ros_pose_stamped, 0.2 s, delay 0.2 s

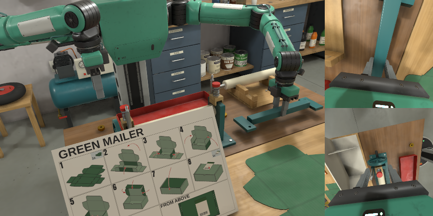R 642 -263 1083, 0 0 -100, -100 0 0, 54. L 673 407 833, 0 0 -100, 100 0 0, 32. Base. Camera 1369 -317 1420, -82 28 -51, 36 93 -8
right_pose: {position: {x: 0.6423, y: -0.2633, z: 1.0832}, orientation: {x: -0.708, y: 0.706, z: 0.001, w: 0.000}}
right_gripper: {position: 0.0536}
left_pose: {position: {x: 0.6733, y: 0.4068, z: 0.8329}, orientation: {x: -0.705, y: -0.709, z: 0.000, w: 0.002}}
left_gripper: {position: 0.0318}
base: {forward: 0.0000, left: 0.0000, turn_left: 0.000}

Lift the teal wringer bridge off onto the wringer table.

right_pose: {position: {x: 0.6414, y: -0.2636, z: 1.0829}, orientation: {x: -0.708, y: 0.706, z: 0.001, w: 0.001}}
left_pose: {position: {x: 0.6727, y: 0.4062, z: 0.8036}, orientation: {x: -0.705, y: -0.709, z: -0.002, w: 0.002}}
left_gripper: {position: 0.0216}
base: {forward: 0.0000, left: 0.0002, turn_left: 0.000}
